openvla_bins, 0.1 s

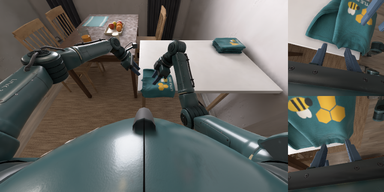R 61 -99 593, -40 53 75, 1 82 -57, 46. L -38 -163 647, 58 47 66, 5 80 -60, 45. Base. Head 0 54. Camera 1285, 0 -58 -81

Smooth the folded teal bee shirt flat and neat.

127 128 129 128 126 128 108 129 127 129 129 128 131 105 128 128 128 128 128
